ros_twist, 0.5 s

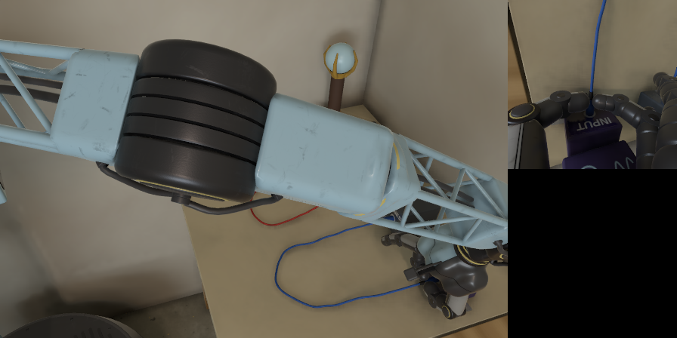R 770 -420 39, 7 31 -95, 21 92 32, 3, tips 0 -16 157, 30 94 176, 0 10 159, -30 95 177. Base. Camera 258 -677 757, 37 65 -67, 86 -50 -1

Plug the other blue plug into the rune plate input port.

twist: {linear: {x: -0.001, y: 0.001, z: -0.001}, angular: {x: 0.00, y: 0.00, z: 0.00}}
gripper: {position: 0.008}
thumb: {thumb_x: 0.000, thumb_y: -0.040, thumb_z: 0.020}
index: {index_x: 0.000, index_y: 0.002, index_z: -0.001}
middle: {middle_x: 0.000, middle_y: 0.055, middle_z: 0.034}
ring: {ring_x: 0.000, ring_y: 0.002, ring_z: -0.001}
cmd_vel: {linear: {x: 0.000, y: 0.000}, angular: {z: 0.000}}
